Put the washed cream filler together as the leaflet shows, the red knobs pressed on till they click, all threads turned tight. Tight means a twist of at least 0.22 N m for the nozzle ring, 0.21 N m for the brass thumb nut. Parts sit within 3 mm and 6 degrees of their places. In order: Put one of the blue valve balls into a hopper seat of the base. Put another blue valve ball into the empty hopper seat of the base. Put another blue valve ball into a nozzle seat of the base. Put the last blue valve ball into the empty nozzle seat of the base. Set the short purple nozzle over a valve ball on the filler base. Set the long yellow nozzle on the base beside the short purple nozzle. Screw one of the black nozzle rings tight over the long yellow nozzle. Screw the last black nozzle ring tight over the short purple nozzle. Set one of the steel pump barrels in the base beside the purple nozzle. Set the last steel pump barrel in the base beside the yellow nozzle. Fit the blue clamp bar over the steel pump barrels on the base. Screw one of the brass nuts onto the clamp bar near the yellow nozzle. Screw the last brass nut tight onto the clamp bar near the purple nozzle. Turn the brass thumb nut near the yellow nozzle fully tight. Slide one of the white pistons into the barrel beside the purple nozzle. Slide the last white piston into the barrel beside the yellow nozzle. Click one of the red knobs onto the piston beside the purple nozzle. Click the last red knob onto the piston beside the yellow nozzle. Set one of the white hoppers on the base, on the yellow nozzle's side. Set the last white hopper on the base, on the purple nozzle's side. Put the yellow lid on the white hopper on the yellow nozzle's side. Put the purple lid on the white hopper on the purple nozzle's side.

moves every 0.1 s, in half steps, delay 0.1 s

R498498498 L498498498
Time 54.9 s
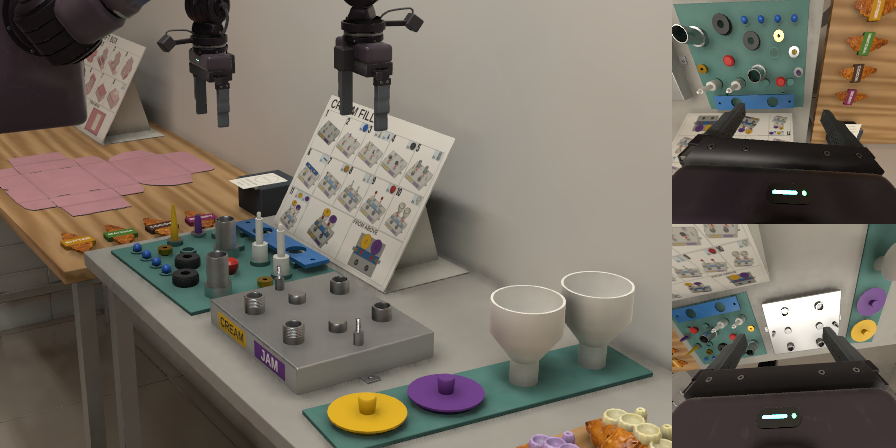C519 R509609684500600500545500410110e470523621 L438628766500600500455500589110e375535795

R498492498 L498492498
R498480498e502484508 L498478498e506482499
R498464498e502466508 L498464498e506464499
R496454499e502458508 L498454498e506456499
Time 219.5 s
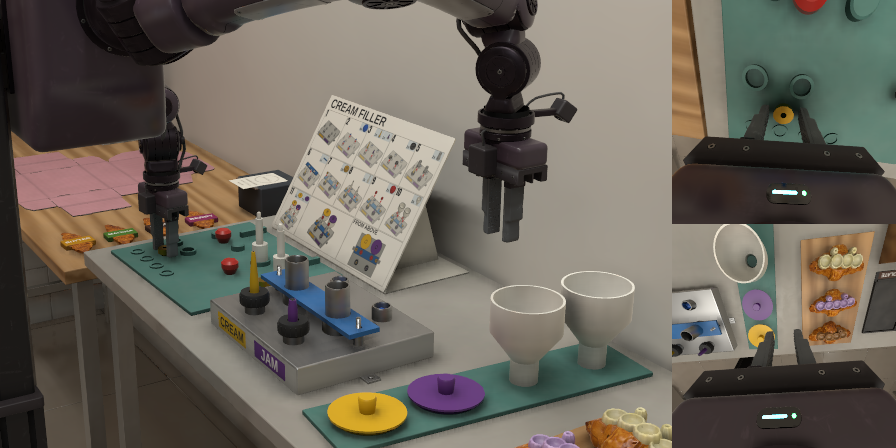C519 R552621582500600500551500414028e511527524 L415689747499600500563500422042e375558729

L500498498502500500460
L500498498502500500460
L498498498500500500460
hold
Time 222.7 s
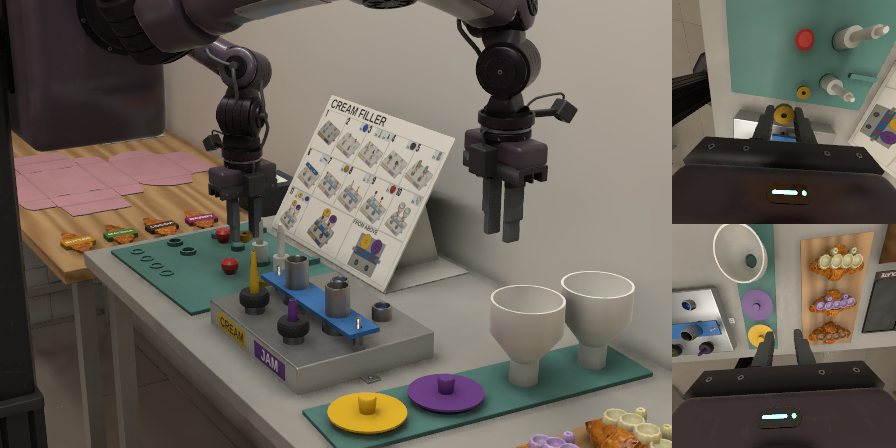C519 R552621582500600500551500414028e511527524 L460664697500600500576500565028e402562729

L554494438500458498500e572522473
L543510450500472498500e558520474
L524520470500484500500
L507524486
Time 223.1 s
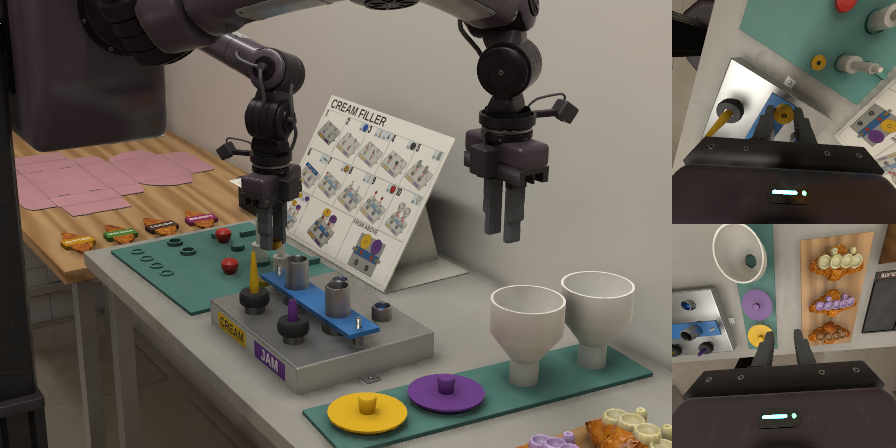C519 R552621581500600500551500414028e511527524 L473663683500600500551500586028e417567724

L499514496
hold
hold
L498500500
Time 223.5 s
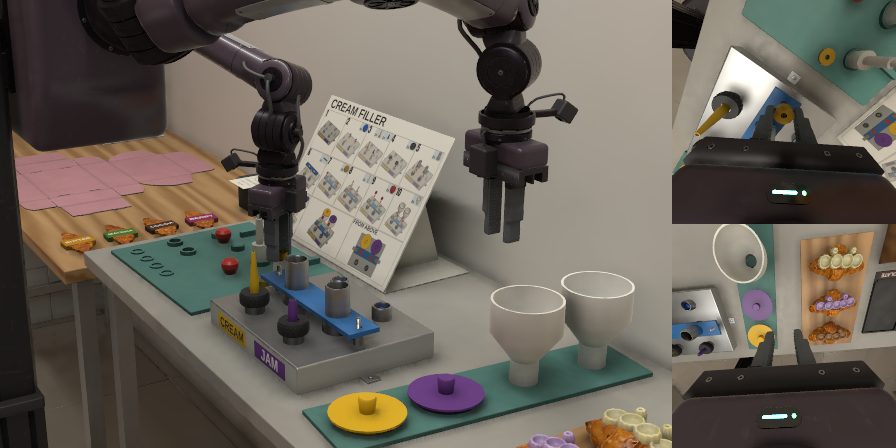C519 R552621581500600500551500414028e511527524 L474666681500600500548500588028e419569722

L498500500500498500500
L496506501
L496514503500500498500
L496516501
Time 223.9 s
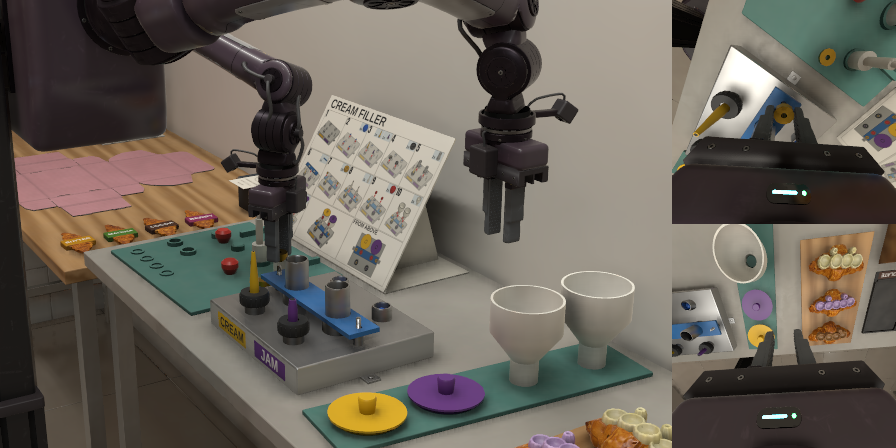C519 R552621581500600500551500414028e511527524 L474667681500600500548500588028e419569722

L496514501
L498514500
L498514500
L498508500
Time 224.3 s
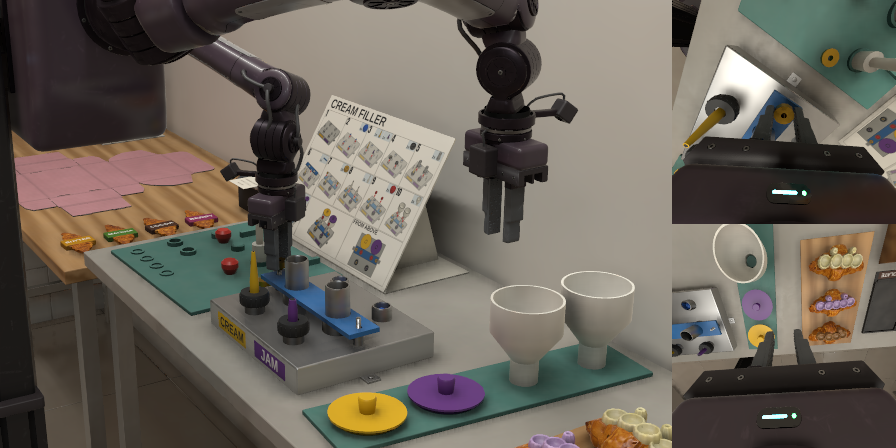C519 R552621581500600500551500414028e511527524 L474670681500600499548500588028e419571722

hold
hold
hold
L498502500500544500500
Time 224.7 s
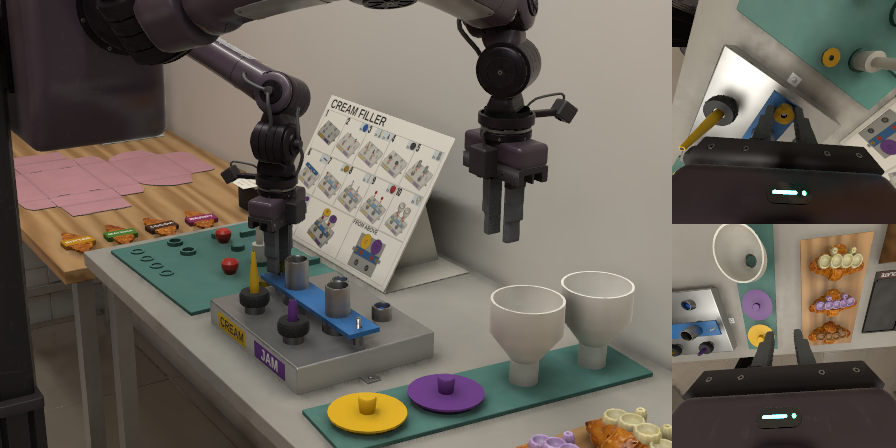C519 R552621581500600500551500414028e511527524 L474671681500600500548500588028e419571721

L498502500500588500500
L498502500500604500500e520476500
L498502500500606500500
L498502500500606500500
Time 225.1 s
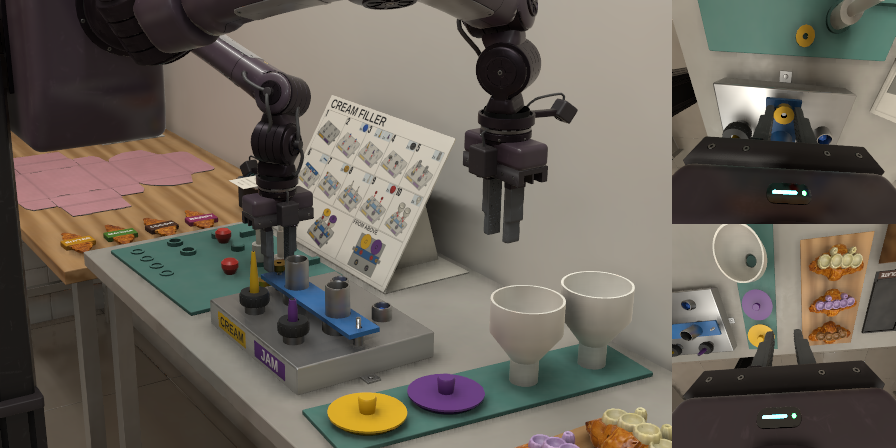C519 R552621581500600500551500414028e511527524 L474671682500600499590500543028e422568722

L498502500500604500500
L498502500500604500500e522476496
L498502500500606500500
L498502500500606500500
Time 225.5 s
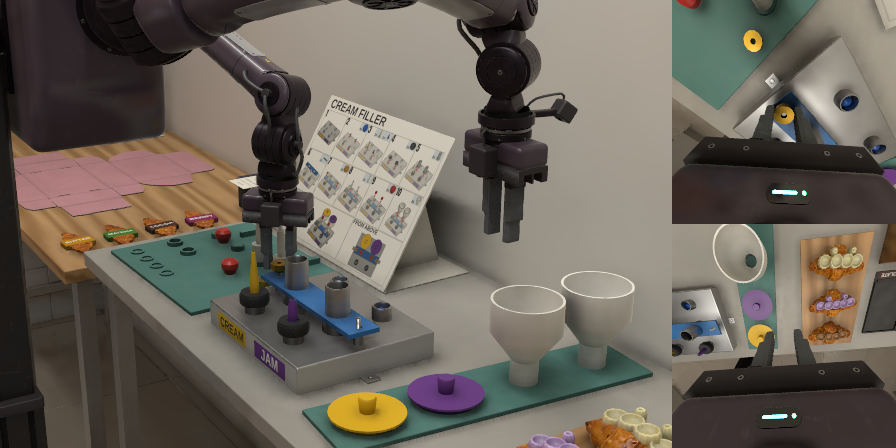C519 R552621581500600500551500414028e511527524 L474671682500600500594500465028e425563721

L498504500500606500500e525476491
L498504500500606500500
L498504500500604500500
L498504500500604500500e515488493
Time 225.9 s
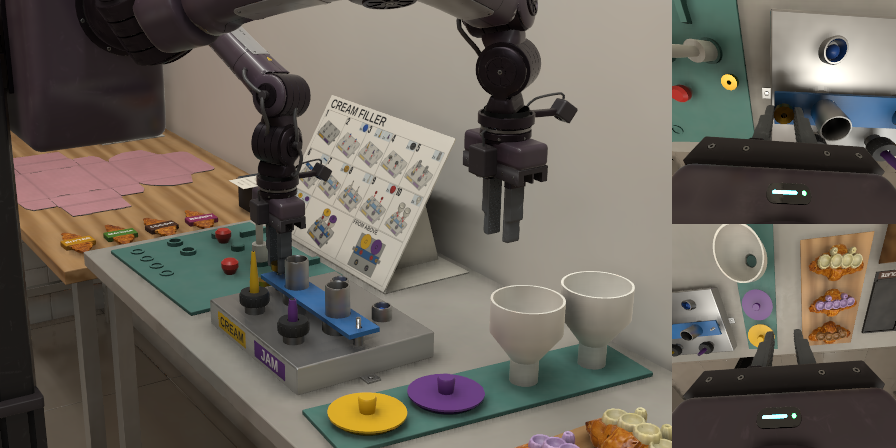C519 R552621581500600500551500414028e511527524 L474672682499600500540500408028e429557720

L498504500500606500500e511496494
L498504500500606500500e505500497
L498504500500606500500e502506498
L498504500500604500500e504502497
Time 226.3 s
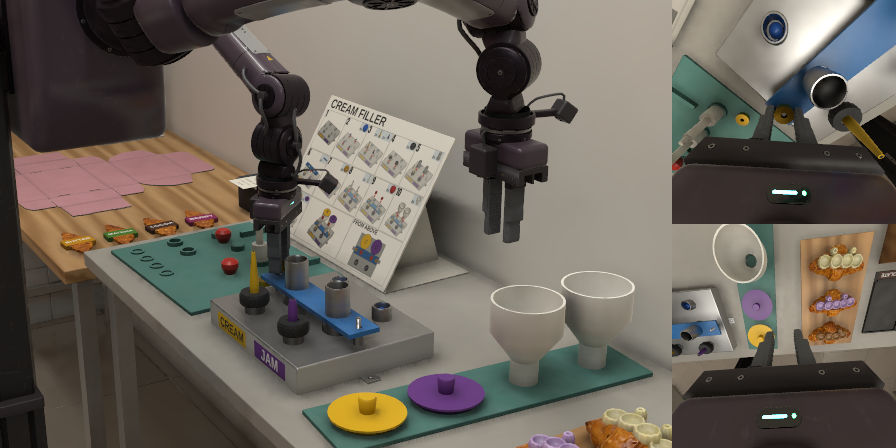C519 R552621581500600500551500414028e511527524 L474672682500600500471500404028e431555720

L498504500500604500500e502508498
L498504500500606500500
L498504500500606500500e504502497
L498504500500606500500
